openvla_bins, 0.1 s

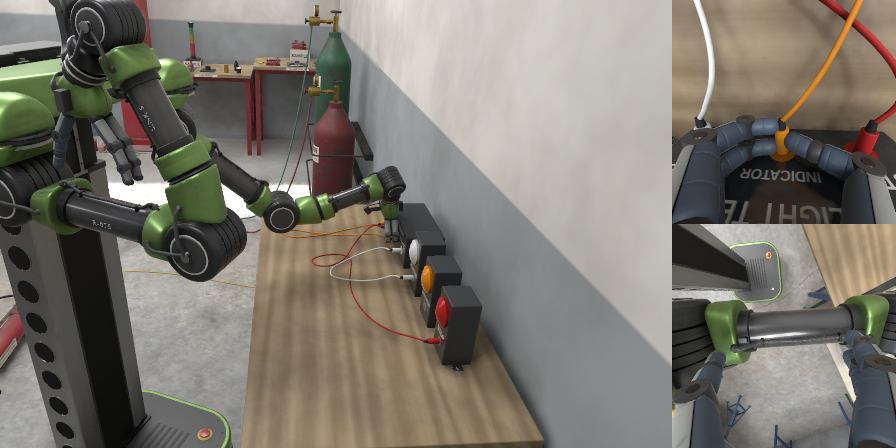R -397 -94 832, -5 89 44, 95 18 -27, 126, tips 0 -75 146, 12 74 147, -12 74 147. L 181 52 1671, 7 92 39, 1 -39 92, 5, tips 0 9 125, 12 -13 131, -12 -13 130. Base. Camera 1614, 5 -89 -44

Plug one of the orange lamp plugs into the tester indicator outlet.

129 128 128 128 128 128 255 128 128 128 128 128 128 128 128 128 126 127 128 128 128 129 47 128 131 129 128 126 128 128 126 129 128 128 128
